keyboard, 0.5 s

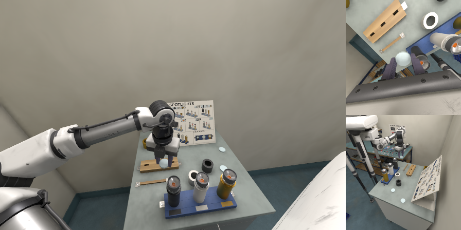R -35 395 298, 0 100 1, 97 1 -26, 39. Base. Camera 1485, 0 51 86, 100 0 0

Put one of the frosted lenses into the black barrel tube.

> d34 s56 x39
